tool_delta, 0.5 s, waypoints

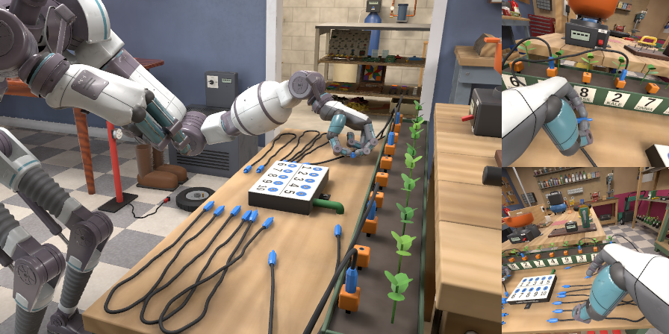R -146 215 664, 39 77 51, 81 -1 -59, 50, tips 22 10 154, 21 106 154, 9 55 93. L 264 392 1058, -3 77 -64, -100 0 5, 0, tips 24 -41 133, 28 -68 135, 9 -55 79. Base. Camera 409, 0 37 93, 100 0 0

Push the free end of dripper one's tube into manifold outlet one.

R500500500500500500501t500500500m500500500 L492500511t501494498i501506498m500499500 B500500500
